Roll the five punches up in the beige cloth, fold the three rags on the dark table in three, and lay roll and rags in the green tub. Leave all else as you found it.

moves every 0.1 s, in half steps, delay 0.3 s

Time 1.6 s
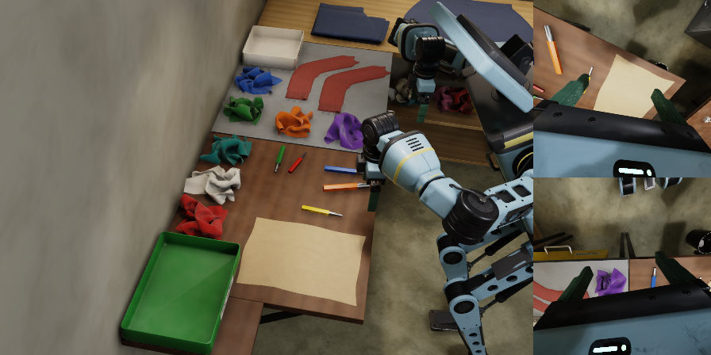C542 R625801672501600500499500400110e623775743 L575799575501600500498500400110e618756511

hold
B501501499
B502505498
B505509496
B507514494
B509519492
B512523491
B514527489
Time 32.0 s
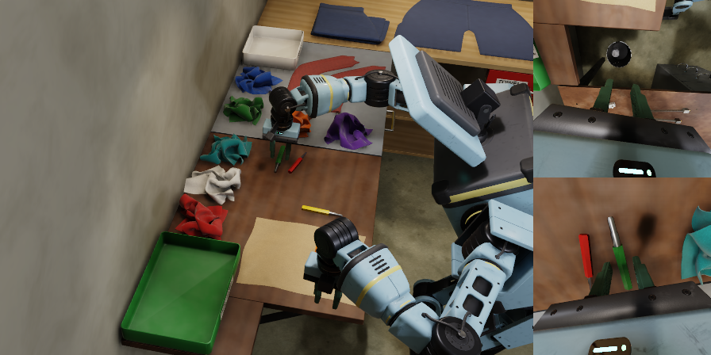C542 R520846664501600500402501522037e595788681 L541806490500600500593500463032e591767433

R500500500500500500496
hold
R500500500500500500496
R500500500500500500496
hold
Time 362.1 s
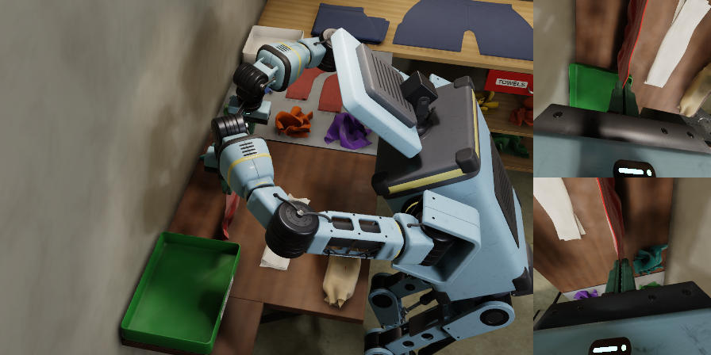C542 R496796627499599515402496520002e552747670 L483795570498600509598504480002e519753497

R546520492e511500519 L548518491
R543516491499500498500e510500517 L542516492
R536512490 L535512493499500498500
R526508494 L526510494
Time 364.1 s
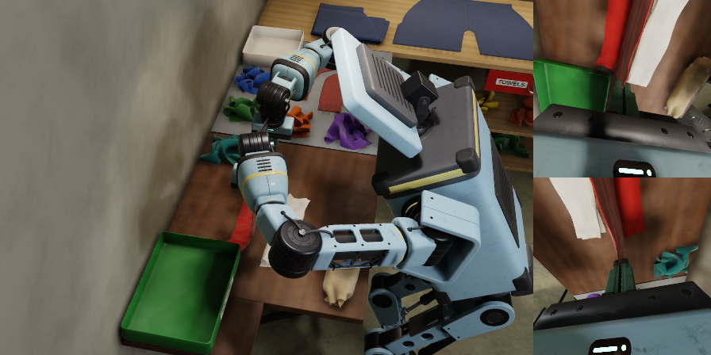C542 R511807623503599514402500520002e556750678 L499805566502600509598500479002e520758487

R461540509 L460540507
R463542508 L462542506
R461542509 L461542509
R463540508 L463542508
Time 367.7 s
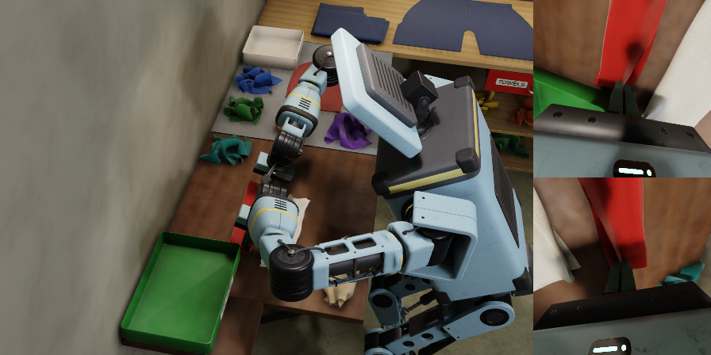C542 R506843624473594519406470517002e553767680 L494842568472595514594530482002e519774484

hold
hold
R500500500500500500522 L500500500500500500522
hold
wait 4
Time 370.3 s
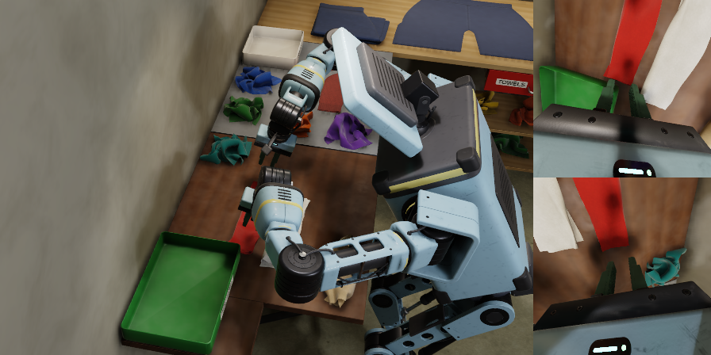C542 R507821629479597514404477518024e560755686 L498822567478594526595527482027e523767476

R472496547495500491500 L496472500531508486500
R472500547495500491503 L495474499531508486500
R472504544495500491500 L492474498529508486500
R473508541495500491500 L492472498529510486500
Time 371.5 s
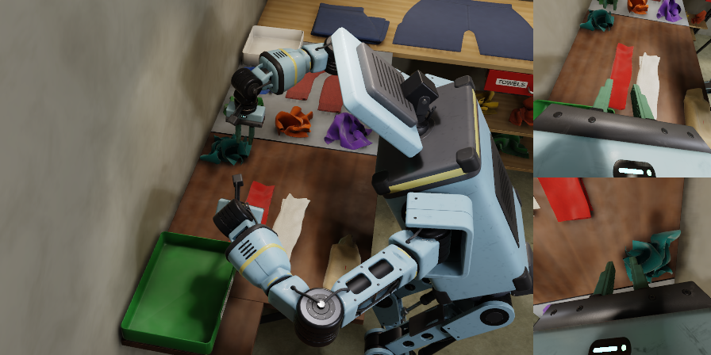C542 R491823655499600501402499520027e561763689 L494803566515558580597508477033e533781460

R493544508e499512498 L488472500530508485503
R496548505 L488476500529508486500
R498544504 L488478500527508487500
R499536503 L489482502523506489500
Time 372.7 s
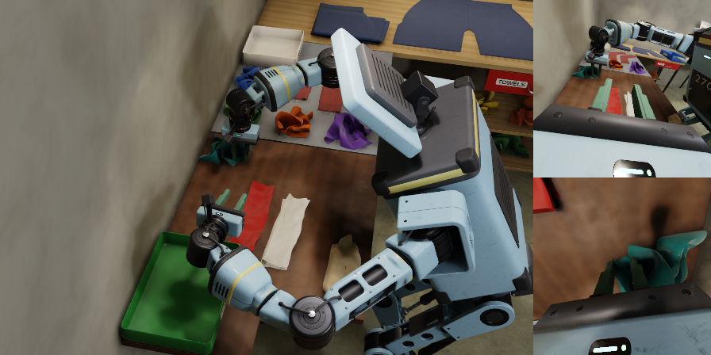C542 R488844660500600500402500520027e558773687 L488791565534509594594499466036e530794466

R500500500500500500491
R500500500500500500492
R500500500500500500494
hold
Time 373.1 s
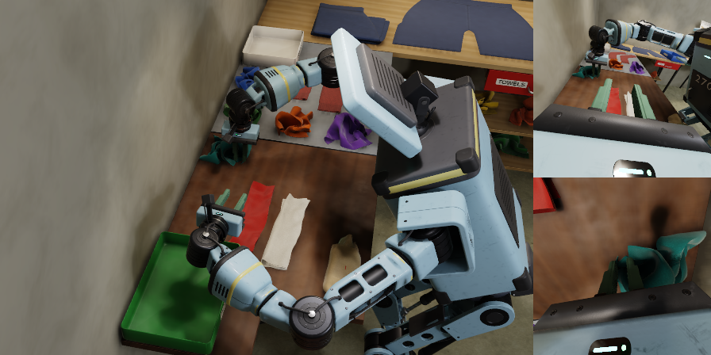C542 R488844660500600500402500520017e558773687 L488791565534509594594500466036e530794466

R500500500500500500495
hold
hold
hold
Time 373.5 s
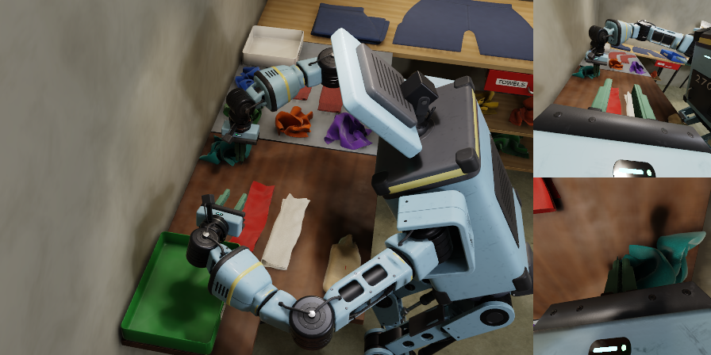C542 R488844660500600500402500520004e558773687 L488791565534509594594500466036e530794466

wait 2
R500480500
R499458503499500503500
R499434503500500504500
R498420501
R499412498501500502500
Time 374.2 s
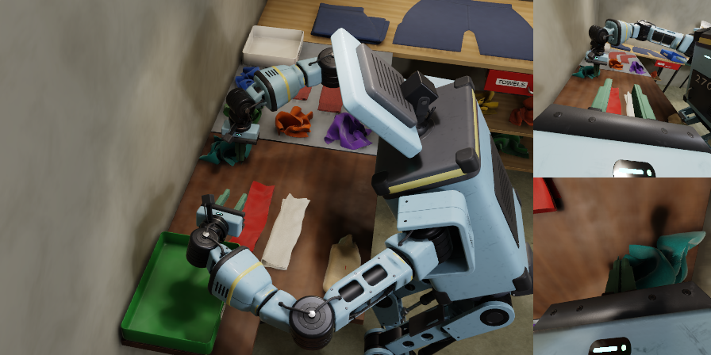C542 R488841660500600500402500520002e559771688 L488791565534509594594499466036e530794466

R501414497500500504500
R502414496
R501412495502500503500
R501414490502500503500e504456491
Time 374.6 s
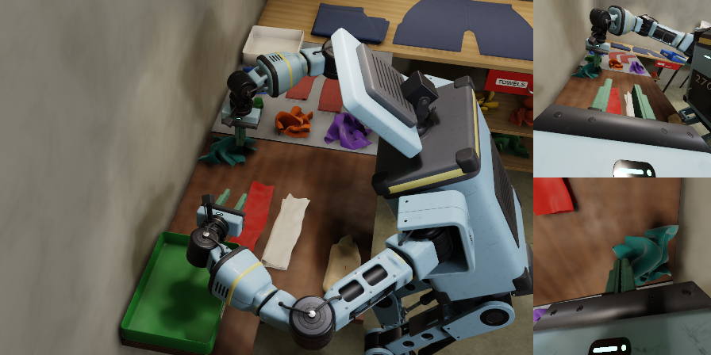C542 R488824660497600501402497520002e561763689 L488791565534509594594500466036e530794466

R502414487500500504500e506452490
R504414486500500504500
R504416484500500504500
R505416481502500503500
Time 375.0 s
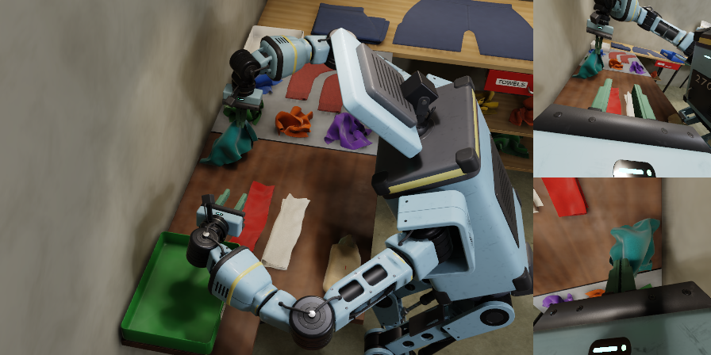C542 R488807658494600501402494520002e562757688 L488791565534509594594499466036e530794466

R505416476502500503500
R505418474502500503500
R508420470500500504500
R509422464500500504500
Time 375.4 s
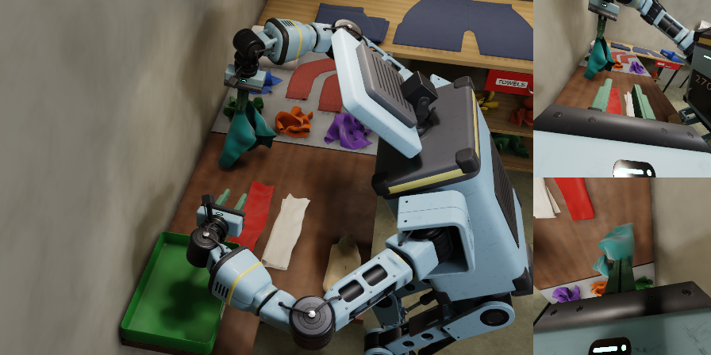C542 R489789655491600502402491520002e563748686 L488791565534509594594500466036e530794466

R509424460500500504500
R508426454501500506500
R510430450
R512434445500500504500e501458458
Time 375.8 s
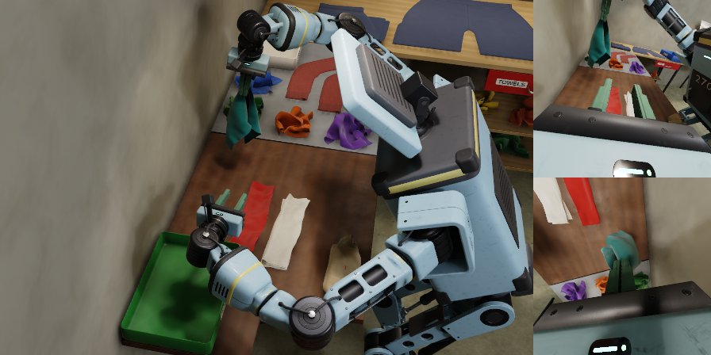C542 R491769647488599502403488520002e562738678 L488791565534509594594500466036e530794466

R511442440503500505500
R513446435501500506500
R514452429500500504500
R513460427500500504500
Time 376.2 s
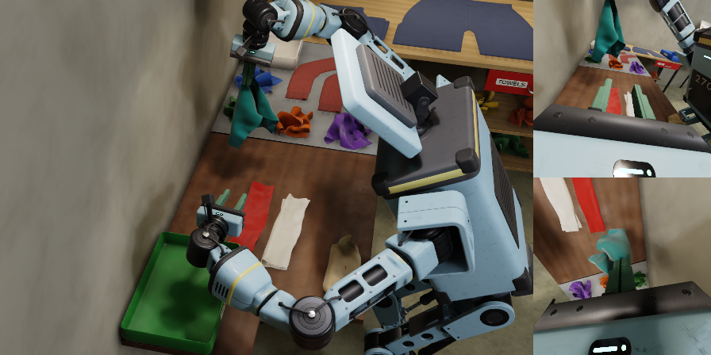C542 R492756638485599503403485520002e562731672 L488791565534509594594500466036e530794466

R513468423500500504500
R511476428500500504500
R511486440502500503500
R508490454500500504500
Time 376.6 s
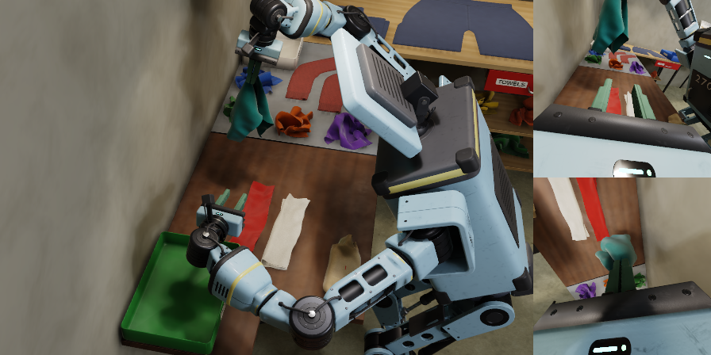C542 R495746623481598504404481520002e562725662 L488791565534509594594499466036e530794466

R506494466
hold
R500500496
hold
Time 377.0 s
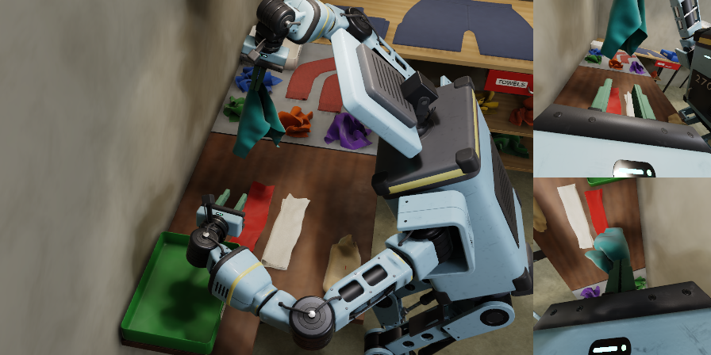C542 R498742610478598505404478520002e561722653 L488791565534509594594499466036e530794466

hold
hold
hold
hold
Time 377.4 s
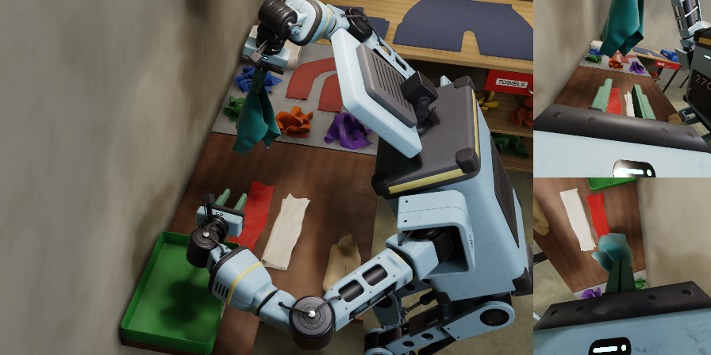C542 R498741607478597504405478520002e561722652 L488791565534509594594500466036e530794466

hold
hold
hold
hold
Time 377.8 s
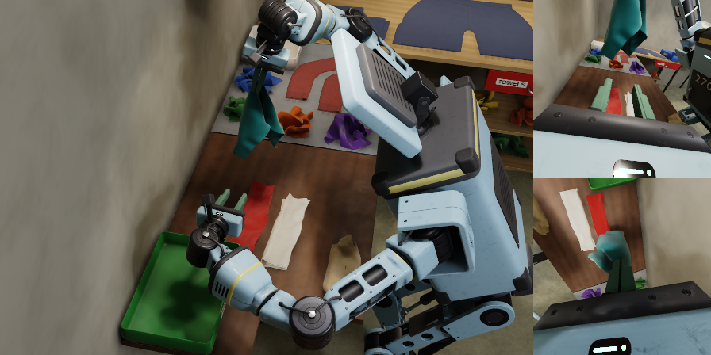C542 R498741607478597504405478520002e561722652 L488791565534509594594500466036e530794466

hold
hold
hold
hold
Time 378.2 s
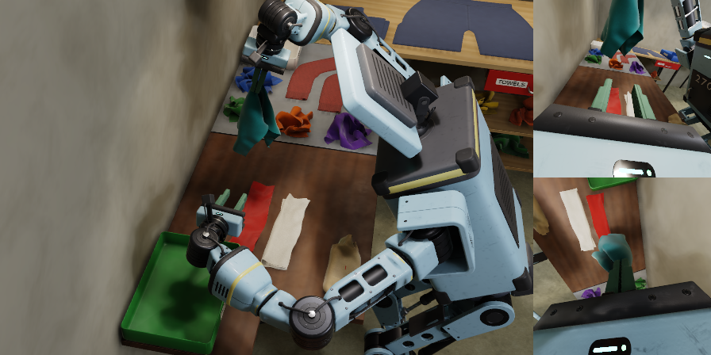C542 R498741607478597504405478520002e561722652 L488791565534509594594500466036e530794466

hold
hold
hold
hold
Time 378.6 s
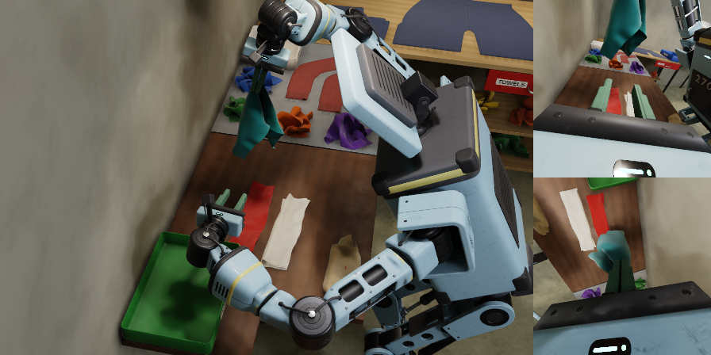C542 R498741607478597504405478520002e561722652 L488791565534509594594500466036e530794466

hold
hold
hold
hold
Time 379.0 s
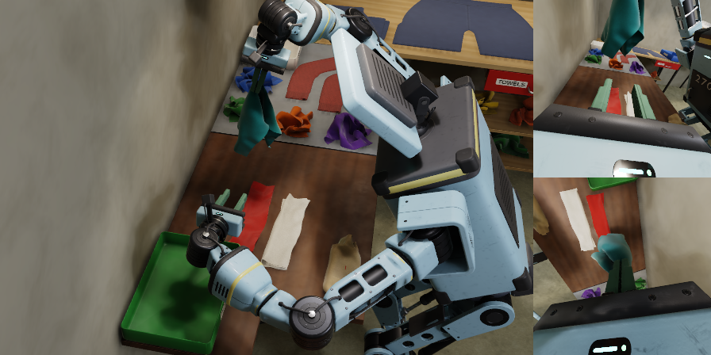C542 R498741607478597504405478520002e561722652 L488791565534509594594500466036e530794466

hold
hold
hold
hold
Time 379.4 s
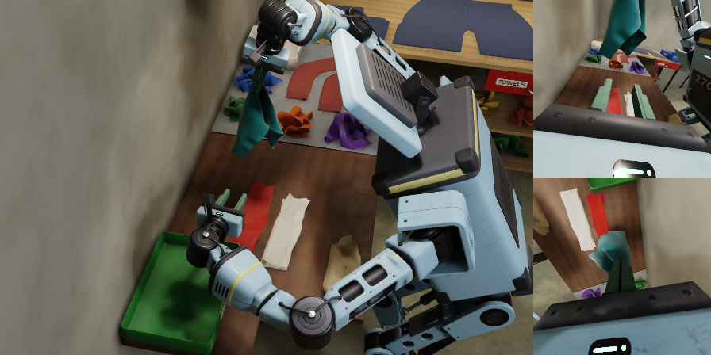C542 R498741607478597504405478520002e561722652 L488791565534509594594500466036e530794466

hold
hold
hold
hold
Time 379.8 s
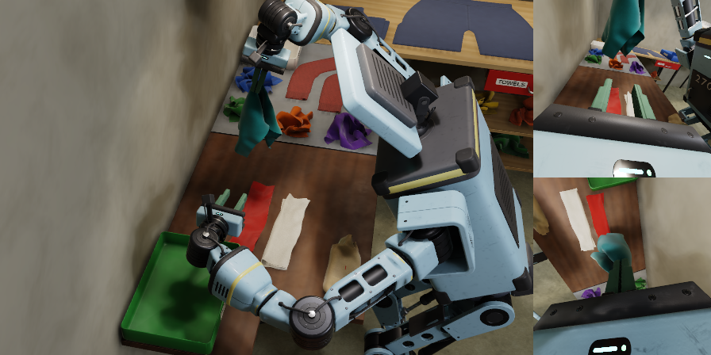C542 R498741607478597504405478520002e561722652 L488791565534509594594500466036e530794466

hold
hold
hold
hold
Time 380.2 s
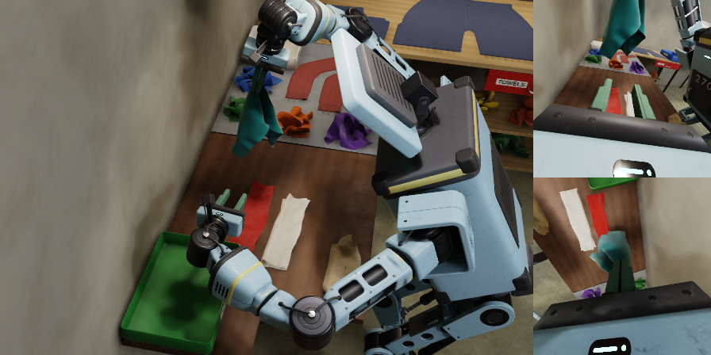C542 R498741607478597504405478520002e561722652 L488791565534509594594500466036e530794466

hold
hold
hold
hold
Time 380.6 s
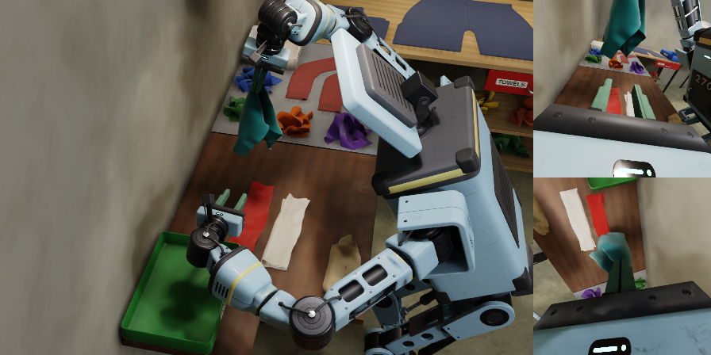C542 R498741607478597504405478520002e561722652 L488791565534509594594500466036e530794466

hold
hold
hold
hold
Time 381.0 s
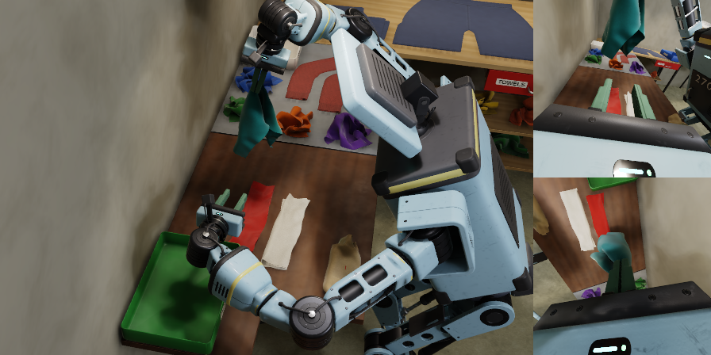C542 R498741607478597504405478520002e561722652 L488791565534509594594500466036e530794466

hold
hold
hold
hold
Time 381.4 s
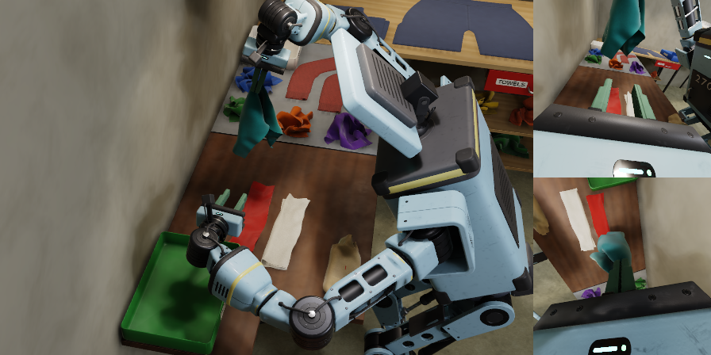C542 R498741607478597504405478520002e561722652 L488791565534509594594500466036e530794466

hold
R500500500500502500500 L501500502
R503498501500506500500 L503500505502498499500
R504496500500512500500 L505498509504498500500
R506496499498520501500 L507496512506496499500
R506496499496526500500 L510496517509494499500
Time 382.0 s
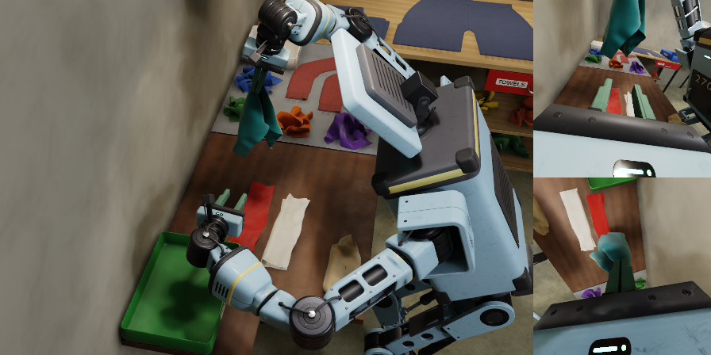C542 R498741607478597504405478520002e561722652 L488791565534509594594500466036e530794466

R507496500496528500500 L511496519509494499500
R507496500498526501500 L510496517508494498500
R508494498498526501500 L508496518510494497500
R508494498497528499500 L510496517511494498500
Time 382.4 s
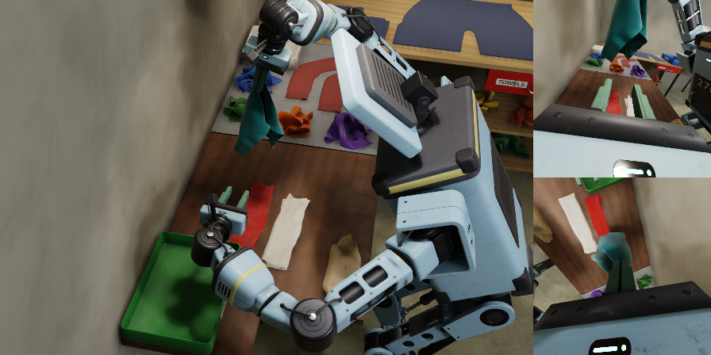C542 R499740607479598506409478536002e562721651 L490791569530504595595501470036e532797466

R507496500496528500500 L511496519509496499500
R507496500497528502500 L510496517509496499500
R507496500497528502500 L511494519511494498500
R508496498498526501500e509488492 L509496520510494497500
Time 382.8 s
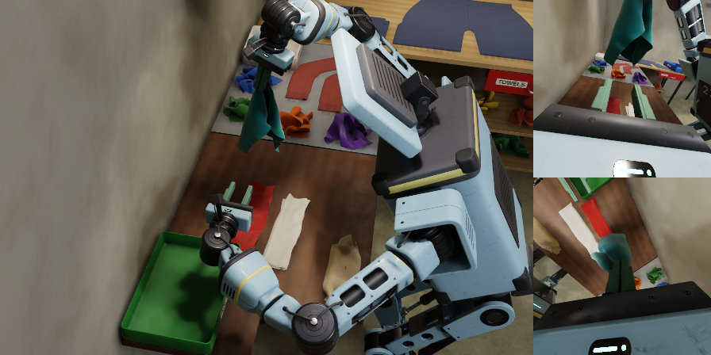C542 R501739607480598508417479552002e563719650 L492790572527497596596501473036e533799465

R508494498498526501500 L508496518508494498500
R507494500497528502500 L510496517509494499500
R507496500497528502500 L510496517511494498500
R507496500498528501500 L511496519510496497500
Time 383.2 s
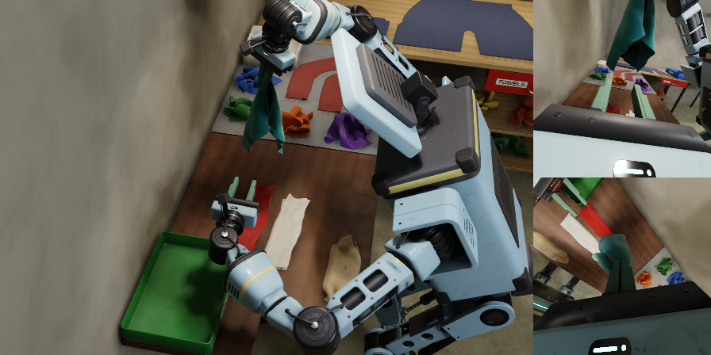C542 R503738607481598511431479569002e564717649 L494789577523490597597501477036e534803466

R506496499498528501500 L511496519508496498500
R506496499498528504500 L510496517509494499500
R509494499498526504500 L510496517511494498500
R509494499497526502500 L508496518510494497500
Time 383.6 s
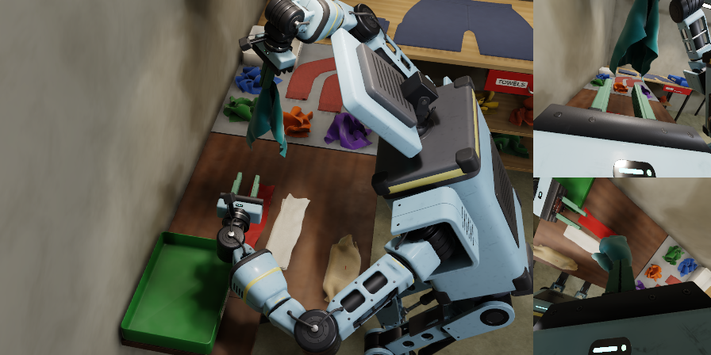C542 R504737607482598513447480583002e565716647 L496788580519483597598501481036e535807468

R508496498498528501500 L509494520509494499500e502514508
R506496499499528503500 L511496519509494499500
R507496500498528504500 L510496517509496499500
R507496500498526504500 L510496517510496497500
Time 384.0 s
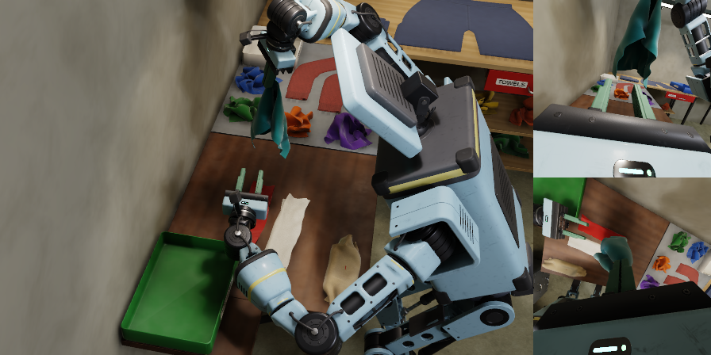C542 R506736607483597514463480591002e566715647 L498787584514477596599501485036e536811469

R507496500499524503500 L510496517508496498500
R506496499499520503500e495506499 L508498514506496499500
R504496500498514501500 L505498509504496500500
R501498502498510501500 L502500508504498500500
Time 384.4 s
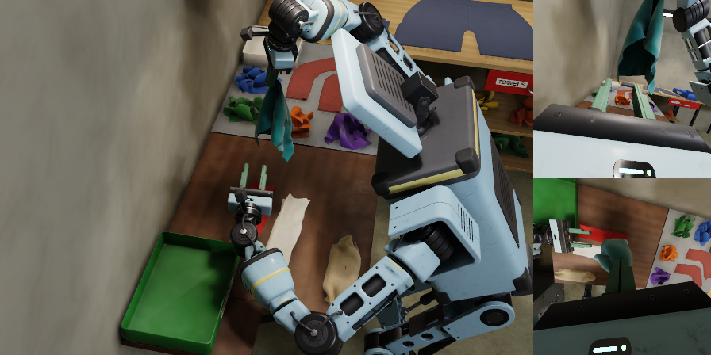C542 R507736607484597517485481597002e568714646 L500786588510470595599500489036e537816472

R502498499500506500500e496504500
R502500499e494506501 L501500502
hold
hold
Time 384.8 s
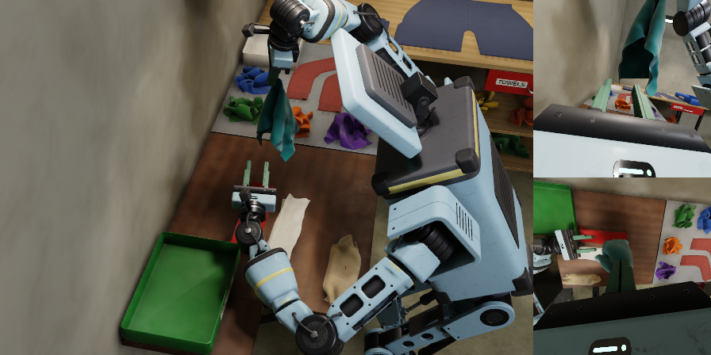C542 R508735607484597517495482598002e567715646 L501785590508467594600500491036e537818473

hold
hold
hold
hold
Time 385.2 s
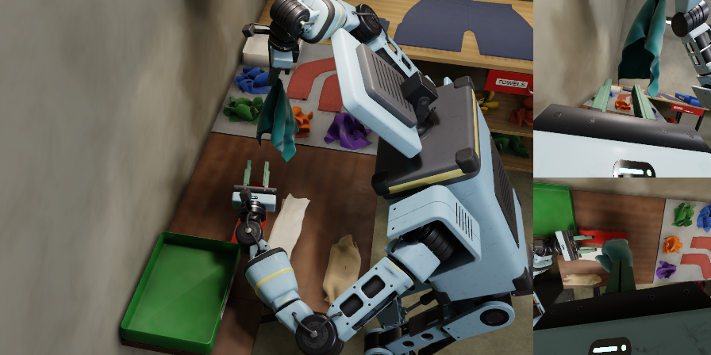C542 R508735607485597518495481598002e566715646 L501785590508466594600501491036e537818474

hold
hold
hold
hold
hold
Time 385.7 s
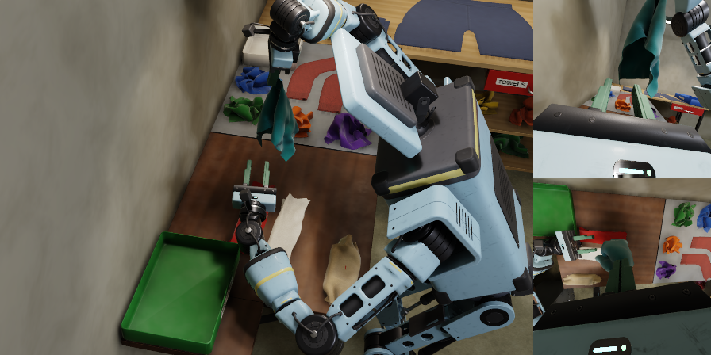C542 R508735607484597518495481598002e566715646 L501785590508466594600501491036e537818474

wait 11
L502502511
L502504524502500499500
L502506538
L502508547502502499500
L504502551
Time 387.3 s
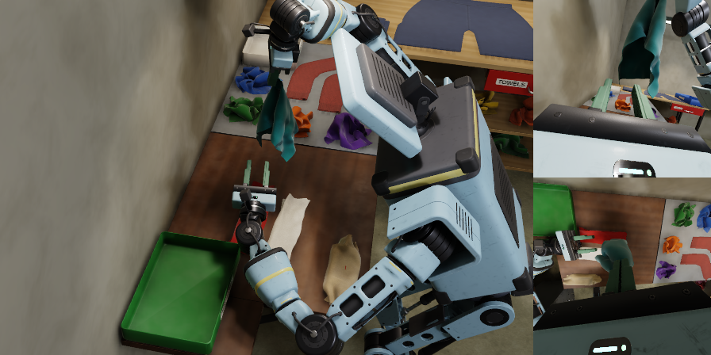C542 R508735607485597518495481598002e566715646 L502786592508466594600500491036e537819476

L504500551502502499500
L506498550
L506494550502502499500
L505490544
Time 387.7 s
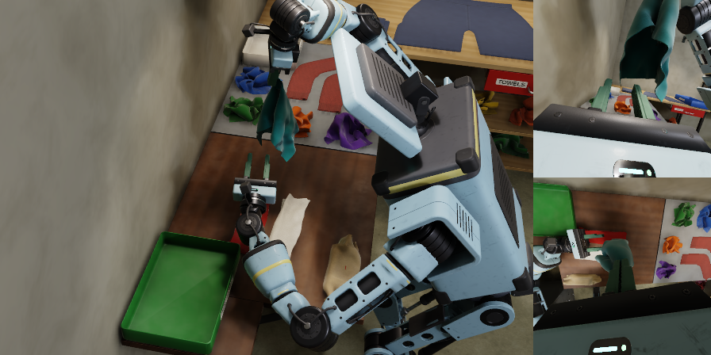C542 R508735607485597518495481598002e566715646 L502787600509465593600500490036e534821483

L502492536502500499500
L502492527503500501500
L502494520
hold
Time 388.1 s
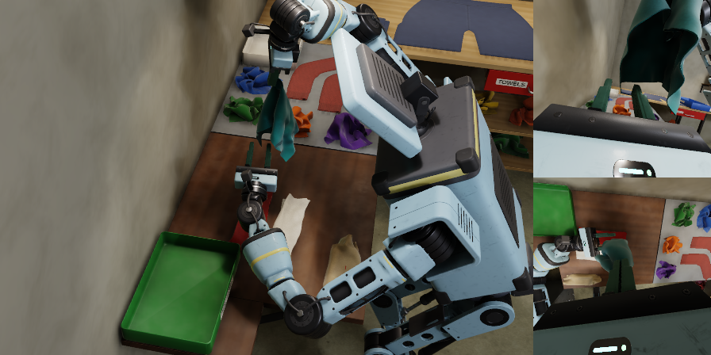C542 R508735607485597518495481598002e566715646 L503785611510464593599500489036e532822492

L501498502
hold
L500500500
L500500500500500500464
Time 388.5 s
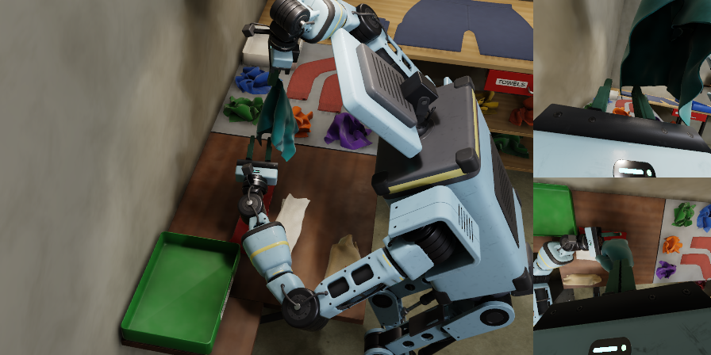C542 R508735607485597518495481598002e566715646 L504784615511462592599500489036e531822496

hold
L500500500
hold
hold
